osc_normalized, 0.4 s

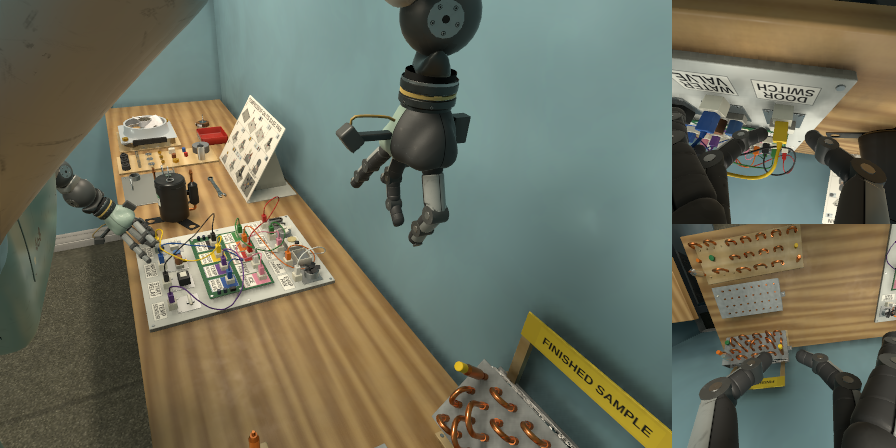R 539 -143 523, 0 0 -100, 0 100 0, 27, tips 0 -23 145, 23 103 129, 0 21 147, -23 103 129. L 221 659 52, 67 -4 -74, -3 100 -8, 42, tips 0 33 141, 23 -103 129, 0 -26 142, -23 -96 134. Base. Camera 268 -537 807, 35 78 -53, 92 -38 5

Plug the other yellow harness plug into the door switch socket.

[-0.002, -0.002, 0.001, 0.000, 0.000, 0.000, 0.58, 0.000, 0.000, 0.000, 0.000, 0.000, 0.000, 0.000, 0.000, 0.000, 0.000, 0.000, 0.000, -0.002, -0.001, 0.004, 0.000, 0.000, 0.000, 0.47, 0.000, -0.005, 0.009, 0.000, 0.000, 0.000, 0.000, 0.024, 0.015, 0.000, 0.000, 0.000, 0.000, 0.000, 0.000]
